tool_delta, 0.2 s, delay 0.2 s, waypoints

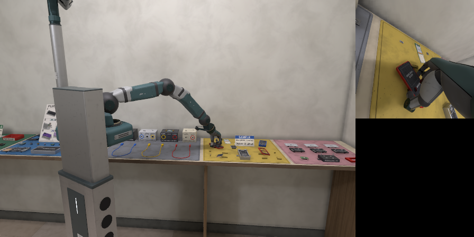R 262 551 1539, 9 99 -10, 76 0 65, 29, tips 15 16 110, 16 77 110, 6 44 69. Base. Camera 1405, 0 22 98, 100 1 0

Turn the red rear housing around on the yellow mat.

R496500470500500500486t500507499i501494499m500500497 B500500500
